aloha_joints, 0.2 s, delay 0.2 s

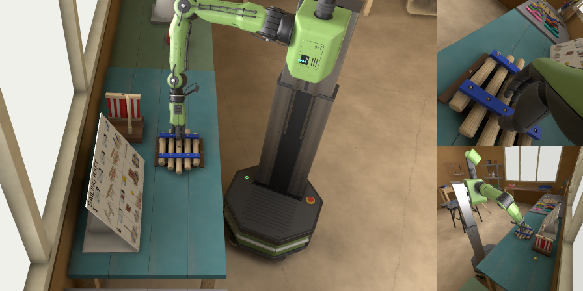R joints -56 90 103 2 68, 335 -417 63, 1 -2 -100, 89 45 0, 31, tips 15 24 124, 24 70 126, 6 70 125, -10 41 66. Torso joints 773. Base. Camera 1632 145 1482, -66 -20 -72, -37 93 8
[-0.972, 1.575, 1.802, 0.029, 1.179, 0.32, 0.015, 0.024, 0.124, 0.024, 0.070, 0.126, 0.006, 0.070, 0.125, -0.010, 0.041, 0.066, 0.773, 0.000, 0.000, 0.000]

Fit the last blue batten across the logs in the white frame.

[-0.973, 1.572, 1.799, 0.032, 1.176, 0.33, 0.015, 0.024, 0.124, 0.024, 0.070, 0.125, 0.006, 0.070, 0.125, -0.010, 0.040, 0.065, 0.800, 0.000, 0.000, 0.000]
